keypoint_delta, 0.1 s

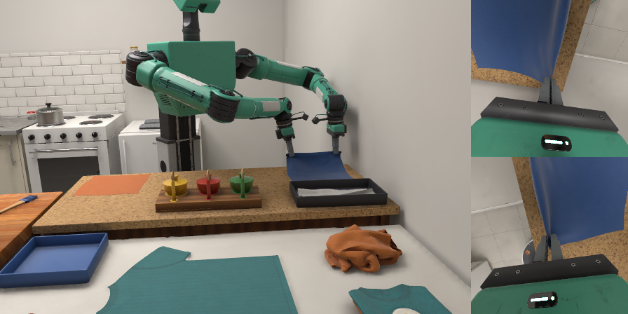R 228 429 1718, 21 98 0, 5 -1 -100, 8. L 423 428 1731, 4 100 -1, -5 1 100, 2. Base. Camera 503, -1 25 97, 100 3 0

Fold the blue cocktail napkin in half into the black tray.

R500490497500501495499501504 L500489497499501504499501495 B500500500
